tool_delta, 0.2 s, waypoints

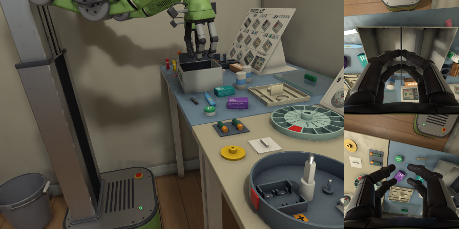R 71 150 749, 0 100 1, -37 0 93, 24, tips 18 -20 147, 18 20 147, -18 20 147, -18 -19 146. L 74 205 1069, 0 100 0, -7 0 100, 0, tips 18 6 146, 18 -8 146, -18 -7 146, -18 7 145. Base. Camera 1147, -4 41 91, 99 11 0

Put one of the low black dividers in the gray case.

R500500500500500500501t500499500i500500500m500500500r500499501 L500500500500500500500t500487493i500519490m500518491r500484492 B499500500
